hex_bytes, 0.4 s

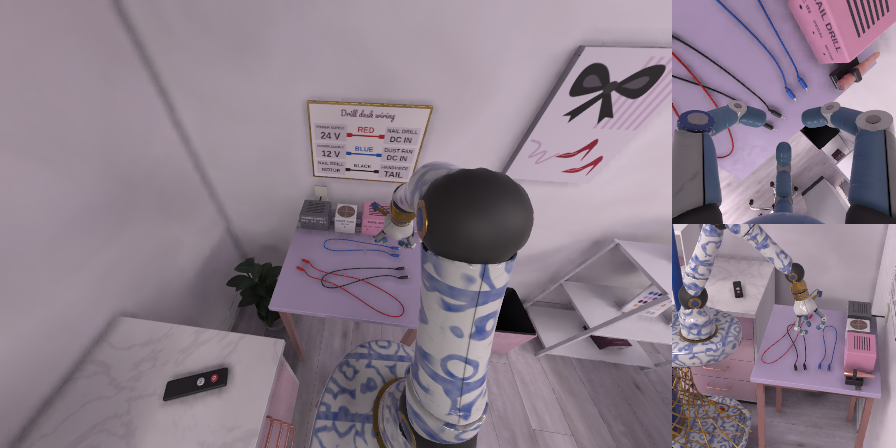R 195 580 496, 9 95 31, 96 -17 24, 42, tips 0 -29 132, 25 15 132, -25 14 132. Base. Head 4 46. Camera 742, 0 72 70, 100 0 0

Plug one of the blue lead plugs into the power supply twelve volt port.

8228459196AB7CBB6AB3E800800800800800800800800800800800800800800
